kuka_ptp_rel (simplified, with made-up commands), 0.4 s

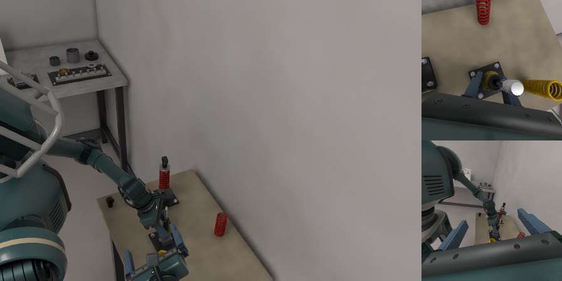R joints 7 51 24 123 -48 83 -67, 325 -226 396, 9 98 -19, 90 0 43, 110. L joints 43 28 -68 112 -151 80 46, 451 36 78, 46 -21 -86, -43 -90 0, 41. Torso joints 490. Base. Camera 177 -742 1143, 36 69 -63, 92 -39 10

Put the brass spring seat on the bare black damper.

L: PTP_REL {A1 -0.43, A2 0.20, A3 0.01, A4 -0.23, A5 -0.20, A6 -0.94, A7 0.02}
L: GRIP(53.1)
